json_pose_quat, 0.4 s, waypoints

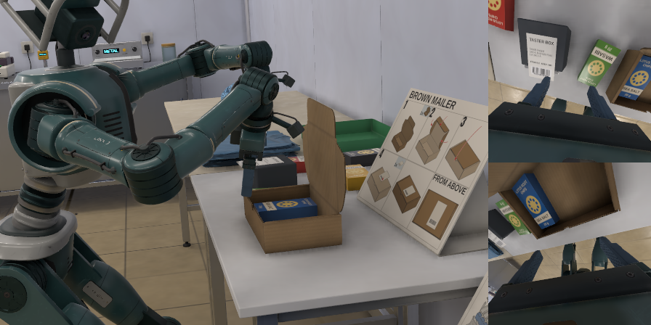R 421 -153 950, -15 39 -91, -10 -92 -37, 110. L 448 162 964, -3 13 -99, 16 -98 -13, 72. Base. Camera 442 -1549 1302, -2 97 -23, 100 1 -7
{"right": {"position": [0.421, -0.153, 0.950], "rotation": [0.194, -0.977, 0.037, 0.083], "gripper": 0.110}, "left": {"position": [0.448, 0.162, 0.964], "rotation": [0.065, -0.994, -0.083, 0.009], "gripper": 0.072}, "base": [0.000, 0.000, 0.000]}

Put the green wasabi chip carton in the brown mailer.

{"right": {"position": [0.417, -0.016, 0.936], "rotation": [0.000, -1.000, 0.003, 0.005]}, "left": {"position": [0.447, 0.163, 0.963]}}
